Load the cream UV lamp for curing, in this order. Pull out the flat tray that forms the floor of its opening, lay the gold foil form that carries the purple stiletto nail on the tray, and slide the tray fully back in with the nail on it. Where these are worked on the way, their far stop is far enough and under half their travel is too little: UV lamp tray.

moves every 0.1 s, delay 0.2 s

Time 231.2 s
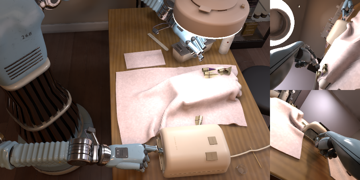C553 R509702324521598502598479507000t534619586i532667627m506562569r491558563l479558556e388667320 L566672423553582476476541588009t517435627i516388627m506431581r491437572l479439563e476623502

R481501499i500499500
R475501498
R471501497i500498501
R467500496i500497502
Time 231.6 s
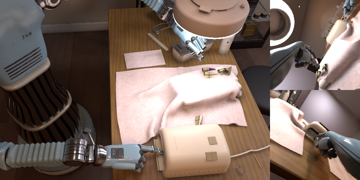C553 R505702324521598501597479507000t534619586i532668626m506562569r491558563l479558556e384668319 L566672423553582476476541588009t517435627i516388627m506431581r491437572l479439563e476623502

R466500497
R467501497i499497502
R471501497
R476501498i499497502
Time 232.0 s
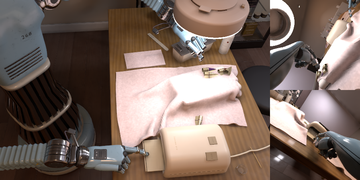C553 R489702323521598501597479507000t534619586i532668626m506562569r491558563l479558556e367670317 L566672423553582476476541588009t517435627i516388627m506431581r491437572l479439563e476623502

R482501498
R487501499
R493501499i500497502
R497501499i500496502
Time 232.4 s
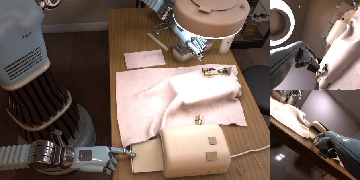C553 R480702322521598501597478507000t534619586i532667627m506562569r491558563l479558556e358670316 L566672423553582476476541588009t517435627i516388627m506431581r491437572l479439563e476623502

Lt500500499
hold
hold
R498494499 L508504500498501503500t500497500i500503500
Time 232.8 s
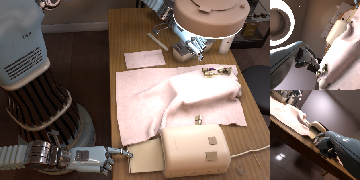C553 R479702322521598501597479507000t534619586i532667627m506562569r491558563l479558556e358669316 L566672423553582476476541588009t517435627i516388627m506431581r491437572l479439563e476623502

R496488497 L516509501496502505500t499498500m500500499r500500499l501500499
R493487494 L518510500496502506500m500500501l501500500
R488488491i500502499 L516510500496501506500t499497500i500503500m500501499r499500498l501500499
R483491487 L514511500497501505500t500499500i500501500m500500501r499500500l501500501
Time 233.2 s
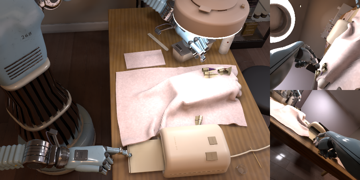C553 R478699321521598501598479507000t534619586i532664629m506562569r491558563l479558556e356667314 L571675423548583472475543587006t517433627i516390627m506430581r491437572l480439562e480626496

R480495484 L512513500
R479499481i500501499 L509514499499500501500
R479501482 L507514499
R487502489 L504509499
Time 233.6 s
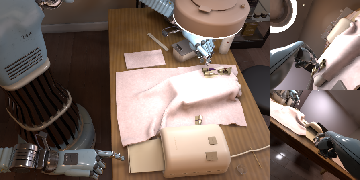C553 R470696315521598501598479507000t534619586i532666627m506562569r491558563l479558556e348662310 L576680422542585468474545586005t517432627i516391627m506430581r490437572l479439563e485633489

R496501496
hold
R500499500
hold
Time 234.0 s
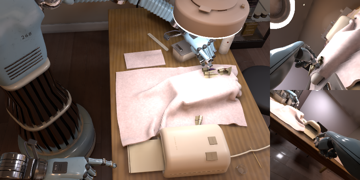C553 R465697311521598501598479507000t534619586i532666627m506562569r491558563l479558556e345659309 L578683422542585468474545585005t517432627i516391627m506430581r490437572l479439563e486635486

hold
R500500500
L500499501
hold
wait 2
